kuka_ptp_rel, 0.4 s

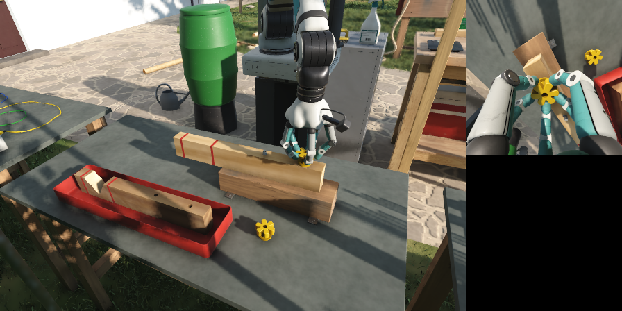R joints -27 35 95 0 50 110, 567 263 171, 0 0 -100, 12 -99 0, 35, tips 0 -29 146, 28 -11 146, 16 19 145, -10 21 145, -26 -6 146. Torso joints 719. Base. Camera 1178 403 584, -72 -41 -56, -46 89 -6

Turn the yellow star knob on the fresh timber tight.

PTP_REL {A1 -0.02, A2 -0.23, A3 0.52, A4 0.04, A5 -0.24, A6 -1.47}
GRIP(20.3)
SET_thumb({thumb_x 0.0, thumb_y -12.7, thumb_z 7.4})
SET_index({index_x 17.2, index_y -9.1, index_z 13.0})
SET_middle({middle_x 5.4, middle_y 13.4, middle_z 9.0})
SET_ring({ring_x -3.9, ring_y 16.5, ring_z 10.2})
SET_little({little_x -18.8, little_y 0.8, little_z 12.1})
